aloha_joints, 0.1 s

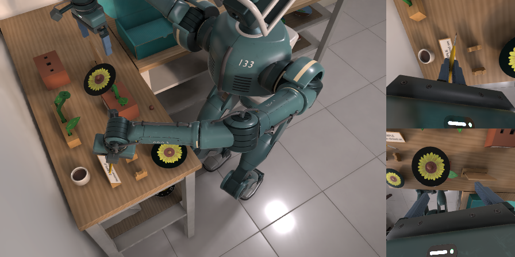R joints 146 59 -113 97 -59 113 -142, 380 -332 1078, 0 -1 -100, 0 -100 1, 110. L joints 107 1 -107 56 124 -68 91, 566 -77 897, 7 -35 -94, -67 68 -30, 9. Torso joints 245. Base. Camera 747 438 1755, -41 -39 -82, -69 72 0
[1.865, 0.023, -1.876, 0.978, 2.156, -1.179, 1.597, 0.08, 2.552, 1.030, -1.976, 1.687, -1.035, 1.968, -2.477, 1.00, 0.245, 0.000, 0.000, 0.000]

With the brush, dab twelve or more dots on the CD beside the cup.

[1.888, -0.034, -1.891, 0.935, 2.082, -1.174, 1.506, 0.00, 2.551, 1.028, -1.975, 1.686, -1.035, 1.968, -2.476, 1.00, 0.245, 0.000, 0.000, 0.000]
